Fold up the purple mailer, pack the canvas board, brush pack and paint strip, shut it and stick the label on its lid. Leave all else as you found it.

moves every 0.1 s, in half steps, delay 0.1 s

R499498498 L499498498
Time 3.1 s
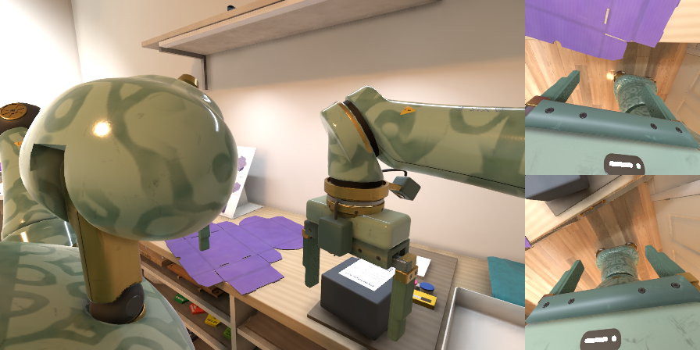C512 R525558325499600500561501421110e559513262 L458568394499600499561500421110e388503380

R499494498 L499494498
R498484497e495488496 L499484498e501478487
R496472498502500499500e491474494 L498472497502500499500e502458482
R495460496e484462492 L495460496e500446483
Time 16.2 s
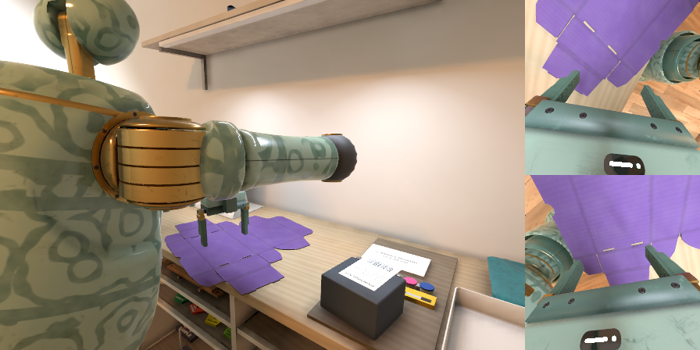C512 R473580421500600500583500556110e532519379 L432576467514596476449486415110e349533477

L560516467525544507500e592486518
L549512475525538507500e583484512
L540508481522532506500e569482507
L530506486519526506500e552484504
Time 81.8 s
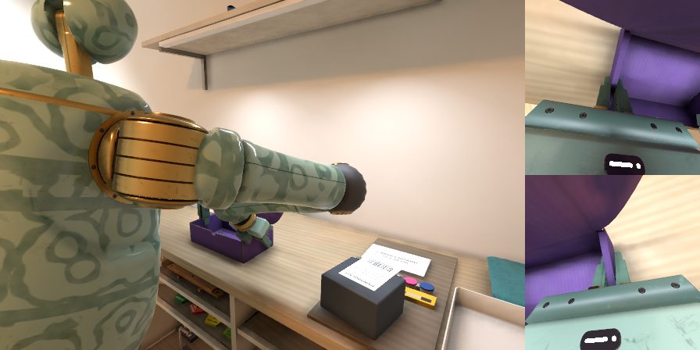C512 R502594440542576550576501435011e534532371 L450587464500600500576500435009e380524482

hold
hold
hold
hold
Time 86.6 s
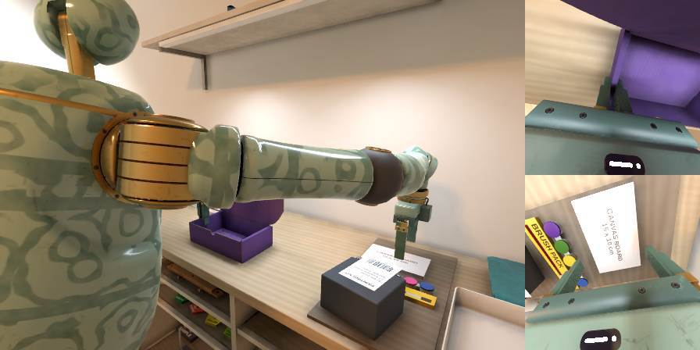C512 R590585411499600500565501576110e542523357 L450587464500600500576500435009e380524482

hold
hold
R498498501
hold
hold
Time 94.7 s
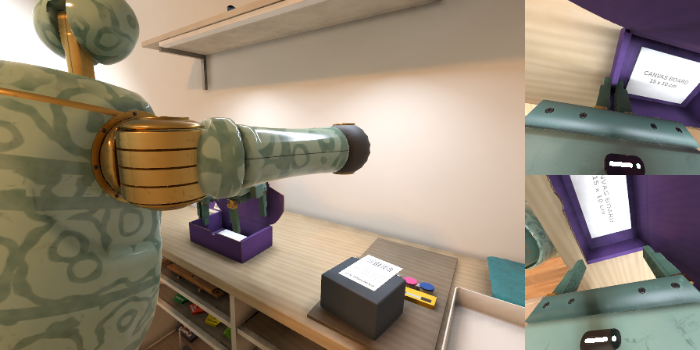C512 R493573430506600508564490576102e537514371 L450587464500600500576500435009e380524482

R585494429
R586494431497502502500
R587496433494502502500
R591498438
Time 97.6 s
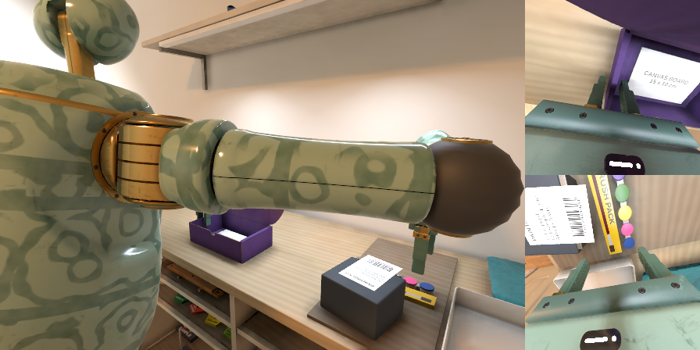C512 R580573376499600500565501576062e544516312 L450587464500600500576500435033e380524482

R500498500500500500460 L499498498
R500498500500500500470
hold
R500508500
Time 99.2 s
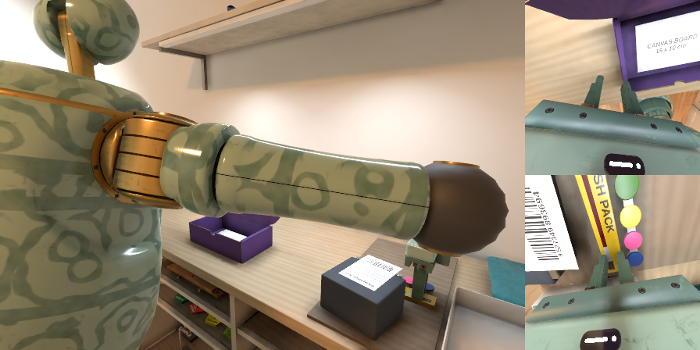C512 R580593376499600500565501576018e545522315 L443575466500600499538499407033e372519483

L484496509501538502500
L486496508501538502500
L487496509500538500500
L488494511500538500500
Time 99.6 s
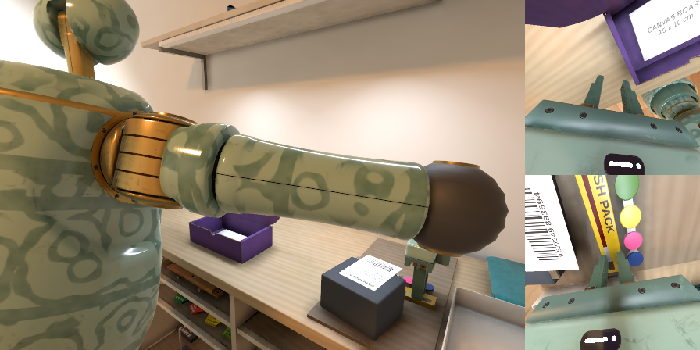C512 R580593376499600500565501576018e545522315 L440575468500600500506500400033e368521483

L488494511500538500500
L489494513500538500500e489512498
L490494514500538500500
L492496513500538500500
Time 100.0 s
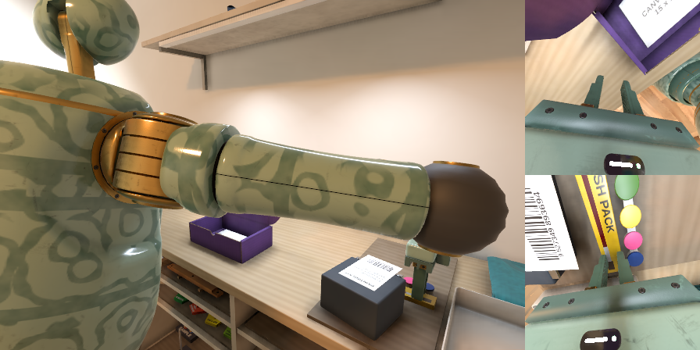C512 R580593376499600500565501576018e545522315 L438574471500600499478499402033e366523483

L495494513502538499500
L496494515502538499500
L494494516500538500500
L496494515500538500500
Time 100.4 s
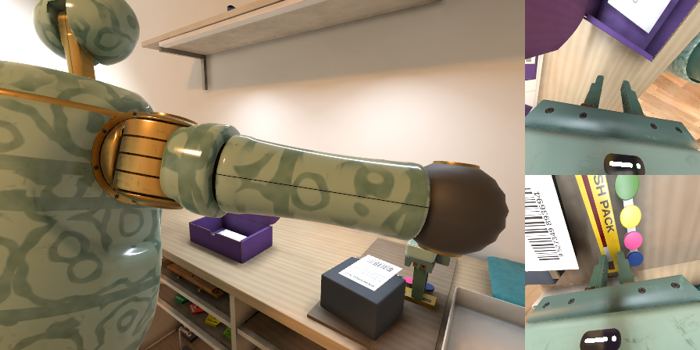C512 R580593376499600500565501576018e545522315 L437573474500600500455500411033e365523482

L496494515500538500500
L497496512500530500500
hold
L498498501
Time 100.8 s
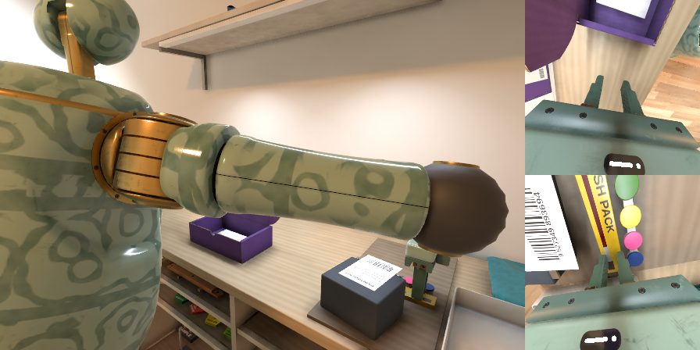C512 R580593376499600500565501576018e545522315 L436572477500600499435499424033e364524482

hold
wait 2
R500500500500500500524
hold
hold
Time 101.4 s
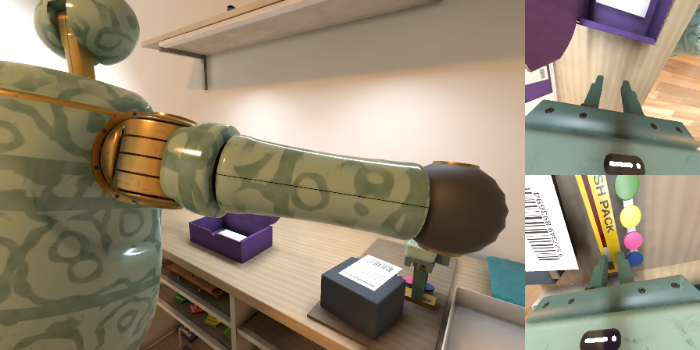C512 R580593376499600500565501576026e545522315 L436572477500600500435500424033e364524482

hold
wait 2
R497502500
R497510500
R499514498
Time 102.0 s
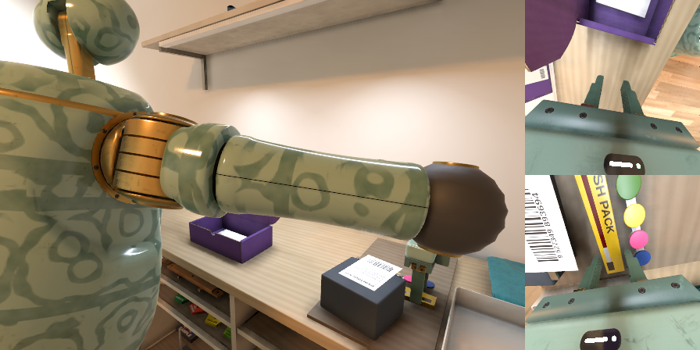C512 R580593376499600500565501576042e545522315 L436572477500600500435500424033e364524482

R500510500
hold
hold
R500498497
R500498497502500499497
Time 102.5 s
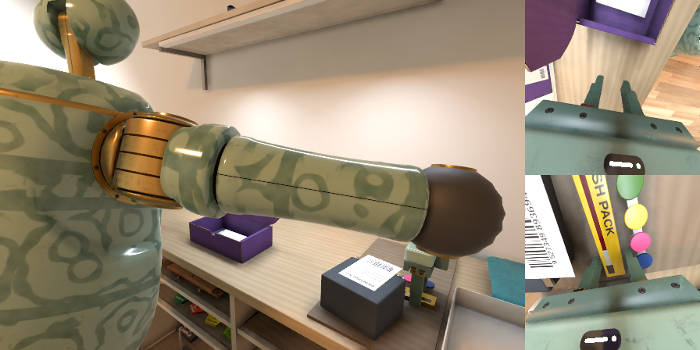C512 R580595376499600500565501576042e545523316 L436572477500600500435500424033e364524482

hold
R500500500500500500497
hold
R498500501500500500497
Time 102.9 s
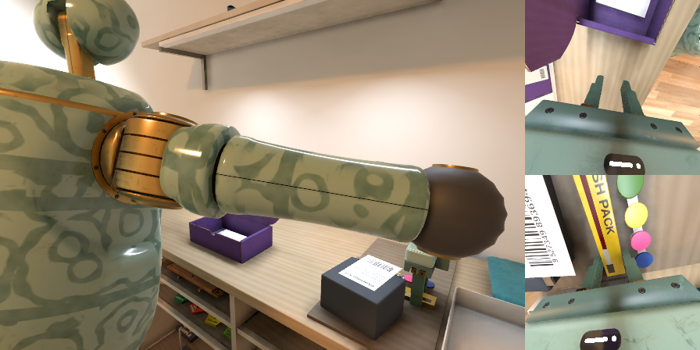C512 R580595376499600500565500576036e544523315 L436572477500600500435500424033e364524482

R499498498
R499498498500500500497
hold
hold
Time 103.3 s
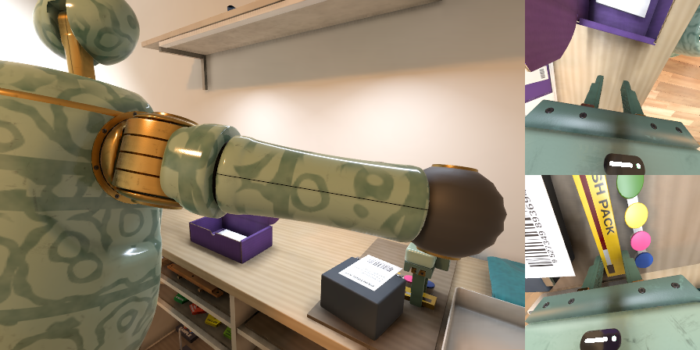C512 R580595376499600500565501576033e544523315 L436572477500600500435500424033e364524482

hold
R500494500
R500474500
R501450502
R509426513e503472505
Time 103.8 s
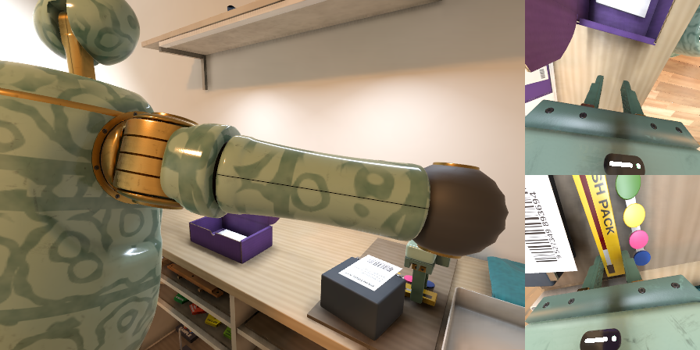C512 R580592376499600500565501576033e545522315 L436572477500600500435500424033e364524482

R516410526
R503402528
R479406522
R444434525500500497500
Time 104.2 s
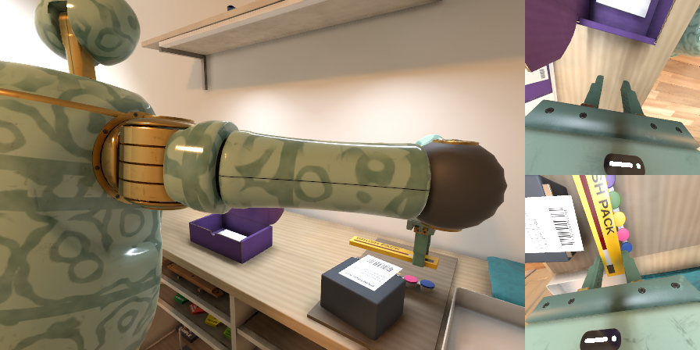C512 R581573381499600500565500576033e546517318 L436572477500600500435499424033e364524482

R417468535502500496500
R400490539503500498500
R399498541
R398502539503500500500
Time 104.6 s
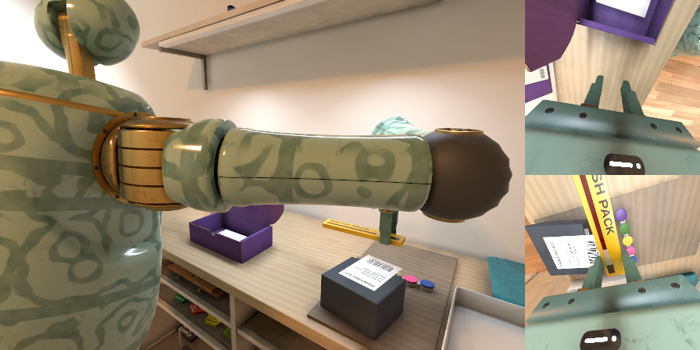C512 R564566388502600502565497576033e546514317 L436572477500600499435499424033e364524482

R397506542504500499500
R399512541503500498500
R399516541503500498500
R401516541e505498551
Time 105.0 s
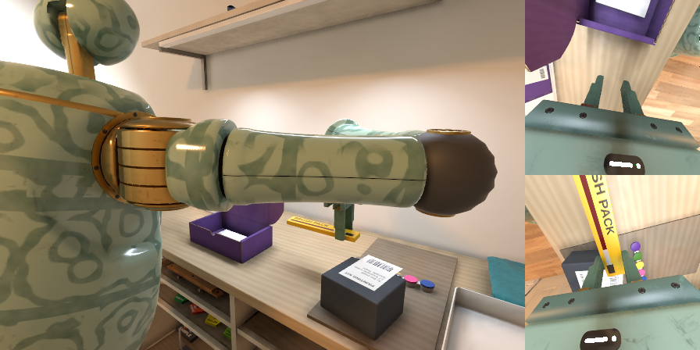C512 R543568397504600504565494576033e546514322 L436572477500600500435500424033e364524482

R400514542504498499500
R401514544
R403516547504500499500
R410514557504500499500
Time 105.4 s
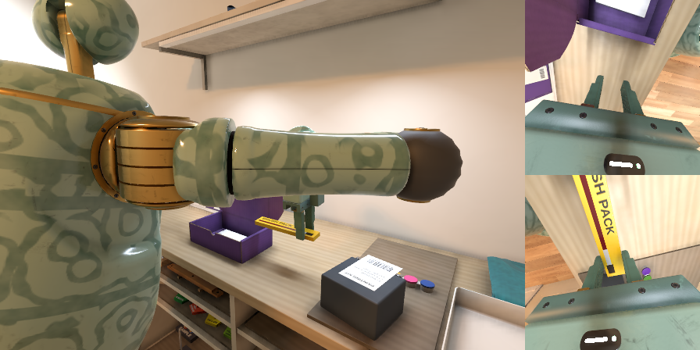C512 R522572407505600506564492576033e547515334 L436572477500600500435500424033e364524482

R415512563503500498500
R420510570503500498500
R423510575504500499500
R426510575504500499500
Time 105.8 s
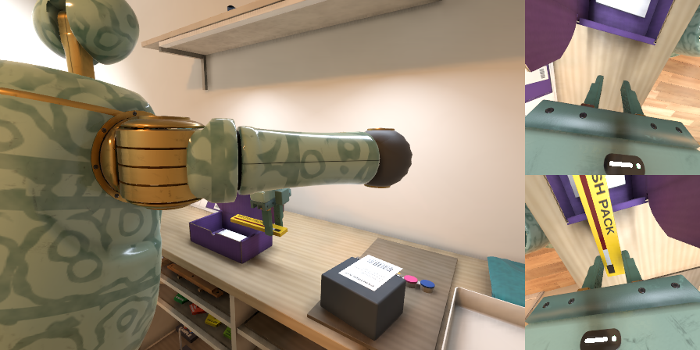C512 R505574421508599508564489576033e544516355 L436572477500600500435500424033e364524482

R426510578503498498500
R426508578505498497500
R432508573
R457506546
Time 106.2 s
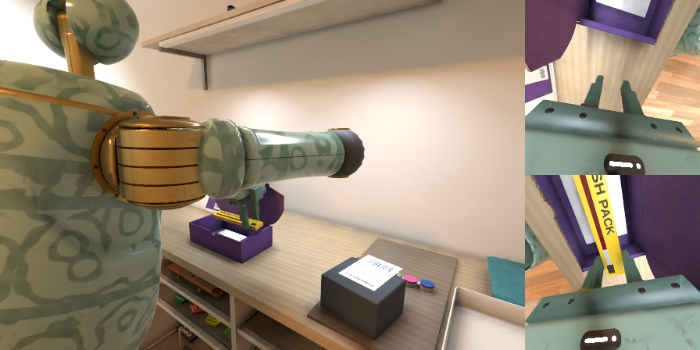C512 R489577437509599511563486576033e534516376 L436572477500600500435500424033e364524482

R486502515503500500500
hold
hold
R500498500
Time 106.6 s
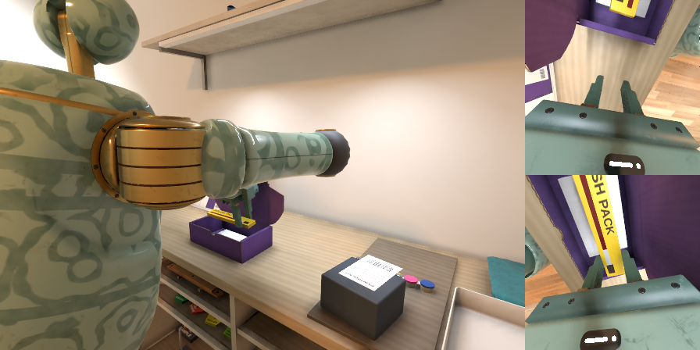C512 R485577441509599512563485576033e529517382 L436572477500600500435500424033e364524482

hold
R502514503
R506542508503500498500
R508562511
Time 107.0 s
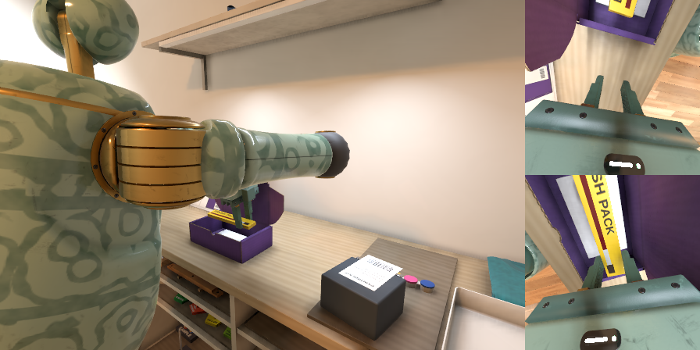C512 R486580442510599512563485576033e529518382 L436572477500600500435500424033e364524482

R507564510503500498500
R503550505503500498500
R500534500503500498500
R499518498
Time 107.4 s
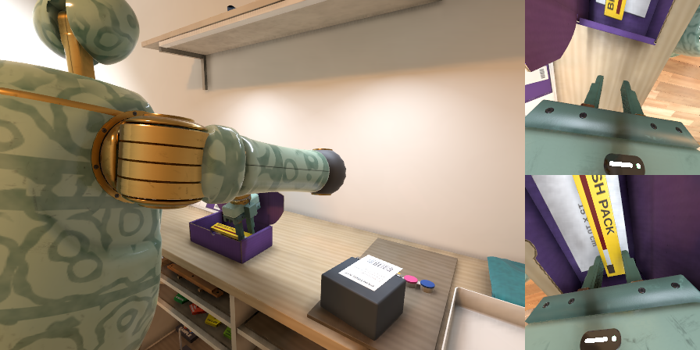C512 R487593444512598514563482575033e528528382 L436572477500600500435500424033e364524482

hold
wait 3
R500498497
hold
hold
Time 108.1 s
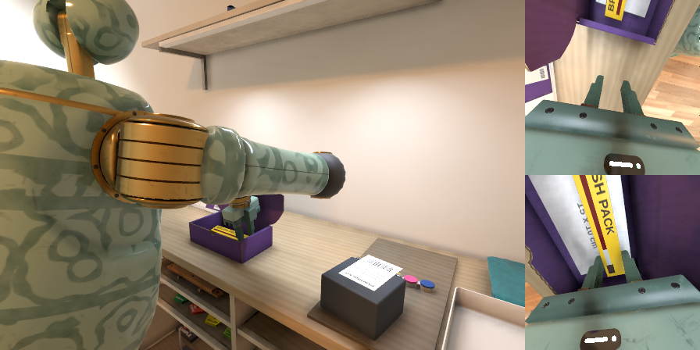C512 R487593443512598514563481575033e528528381 L436572477500600500435500424033e364524482

hold
R499500498500500500507
hold
hold
hold
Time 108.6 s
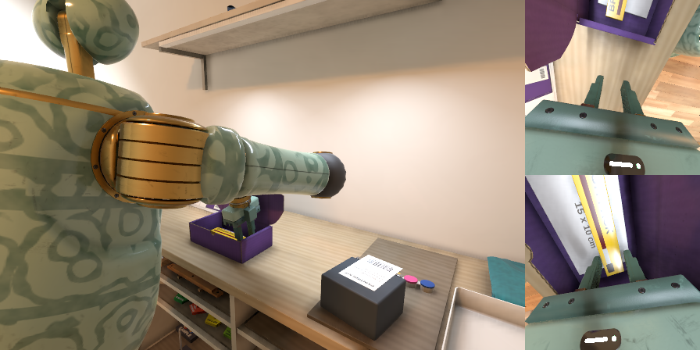C512 R487593443512598515563481575040e528528381 L436572477500600500435500424033e364524482

R500494500
R500482500
R498462497498500501500
R494444492495500503500
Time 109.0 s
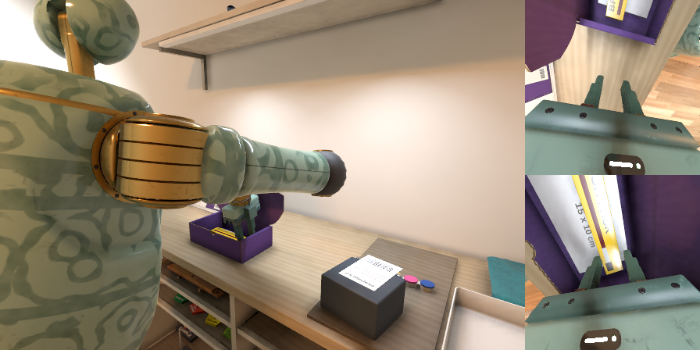C512 R487591443512598514563482575040e528527382 L436572477500600499435500424033e364524482

R503432473493500505500
R519428444495498503500
R544440427497498502500
R566462423495498503500
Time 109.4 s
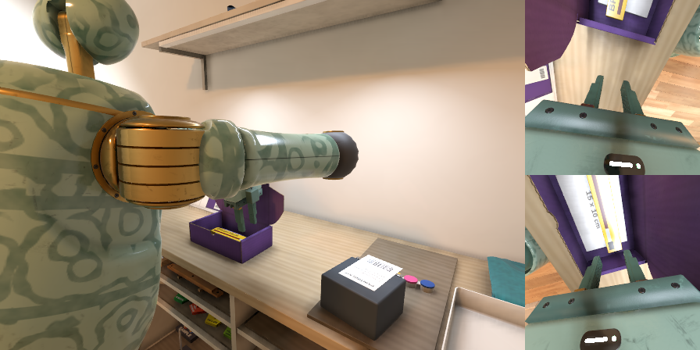C512 R489577436509599512563485576040e532518378 L436572477500600499435500424033e364524482

R580480426495498503500
R588488430495498503500
R594490435e534506399
R597492440496498501500
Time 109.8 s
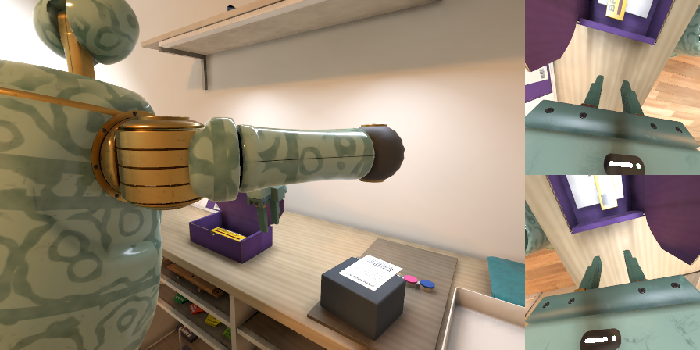C512 R506572421506599509562489578040e543514358 L436572477500600499435500424033e364524482

R602494447494498502500
R604496453495498503500
R603496458497498502500
R605496461496498501500
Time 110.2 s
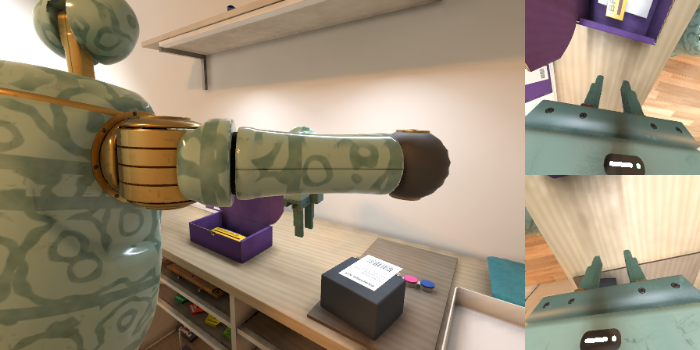C512 R528571410504600506561493579040e547515339 L436572477500600500435500424033e364524482

R605496461496498501500
R605498461496498501500
R604496463498498501500
R606496463498498501500
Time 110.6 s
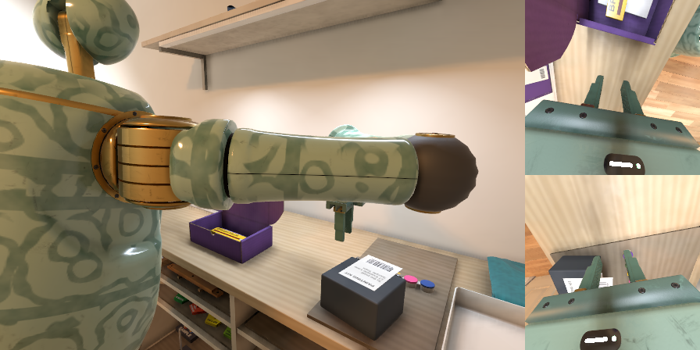C512 R550571402502600504560496580040e547516328 L436572477500600500435500424033e364524482

R604506463496498501500
R598524464496498501500
R582550471496498501500
R565578478497498500500
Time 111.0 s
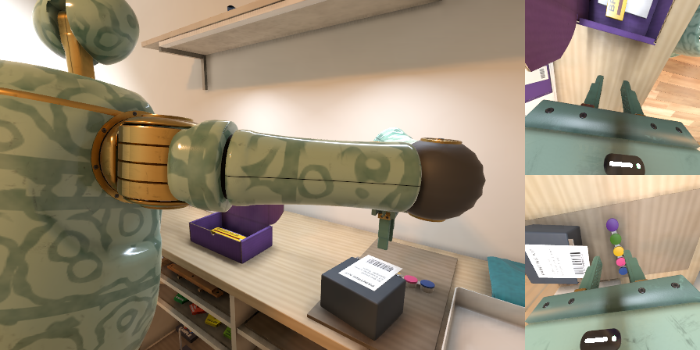C512 R572574394500600501558499581040e547517325 L436572477500600500435500424033e364524482

R541574485497498500500
R517540493
hold
R498498501
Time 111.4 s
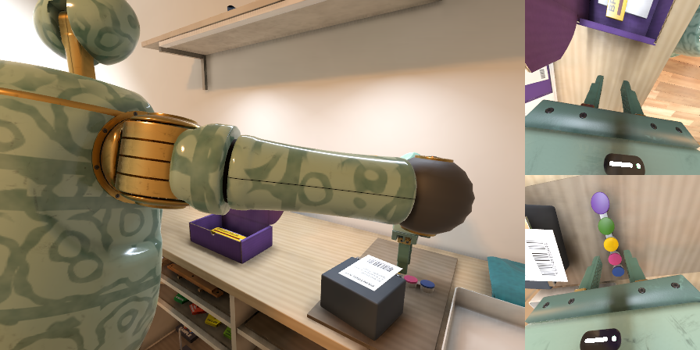C512 R579586391499600499558501582040e546522327 L436572477500600500435500424033e364524482

hold
R500510500
R500530500500498500500
R499542498
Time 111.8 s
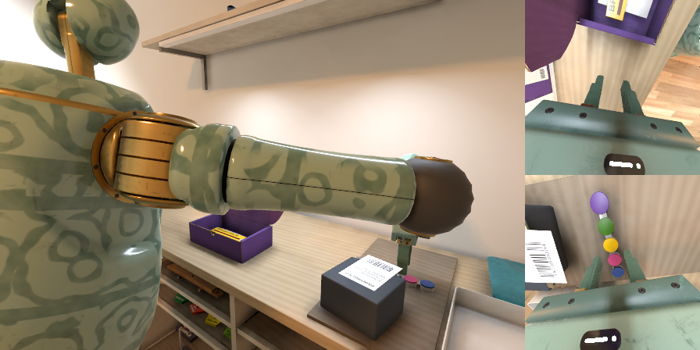C512 R579587391500600499557501582040e546523327 L436572477500600500435500424033e364524482

R500542500
R500530500
hold
R499502498
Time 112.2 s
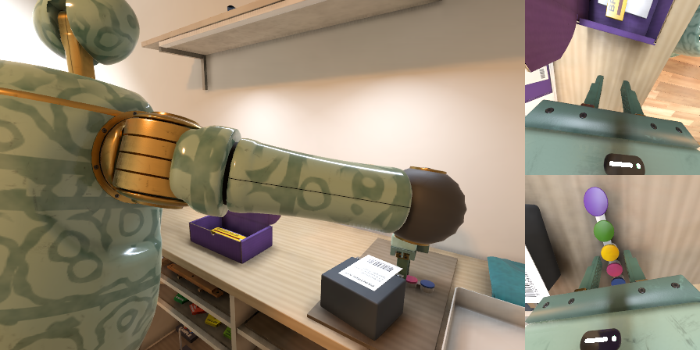C512 R579595391499600499557501582040e546526329 L436572477500600500435500424033e364524482

hold
hold
R499498498500500500497
hold
R500498500500500500497
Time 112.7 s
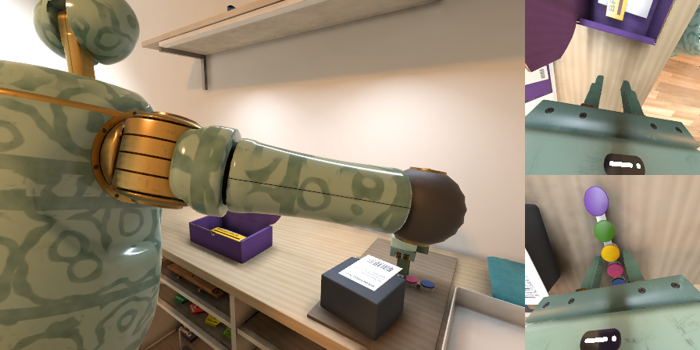C512 R579595391499600499557501582037e546526329 L436572477500600500435500424033e364524482

hold
R500498500502500499497
hold
R499500498500500500497
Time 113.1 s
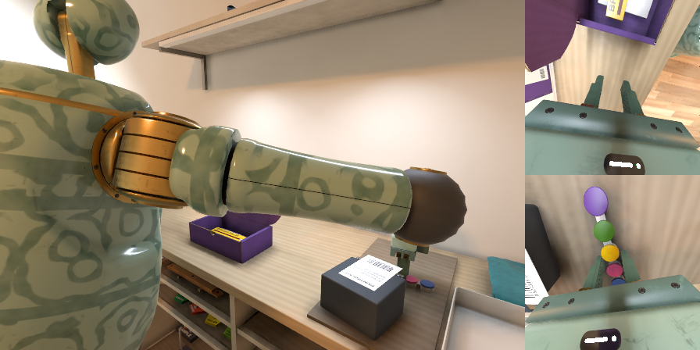C512 R579595391500600500557500582031e546526328 L436572477500600500435500424033e364524482

hold
R499498498500500500497
hold
R500498500500500500497
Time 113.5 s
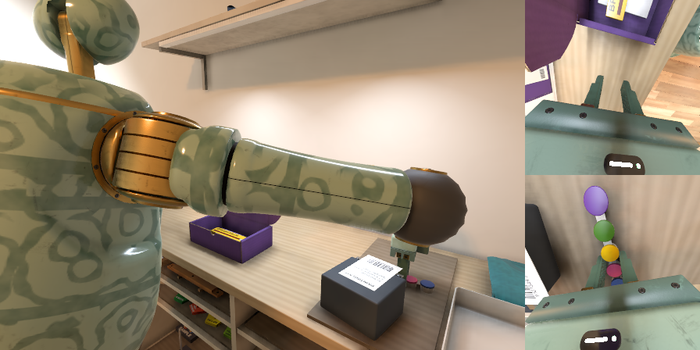C512 R579595391500600500557501582025e546526328 L436572477500600500435500424033e364524482

hold
R500500500500500500497
hold
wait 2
R497476500
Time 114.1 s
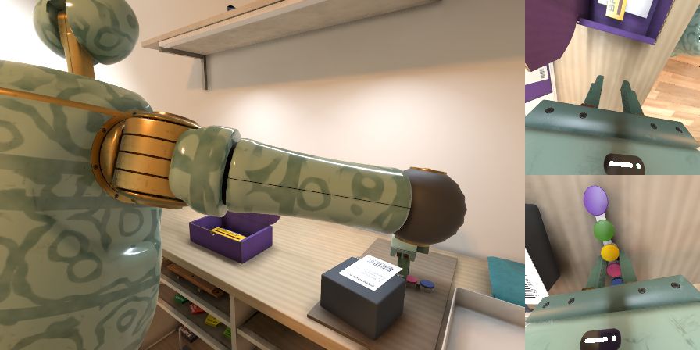C512 R579595391500600500557501582024e546526328 L436572477500600500435500424033e364524482

R493436500
R475410506e505460487
R448414513500502500500e505460489
R427428518
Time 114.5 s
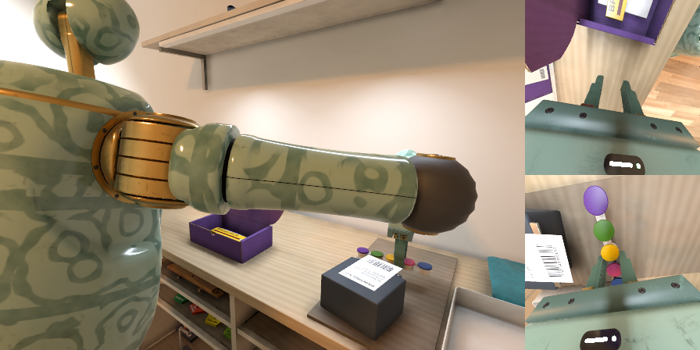C512 R576582392500600500557500582024e546522326 L436572477500600500435500424033e364524482

R416442523500502503500
R407460525500502503500
R401476527
R398490526500502500500
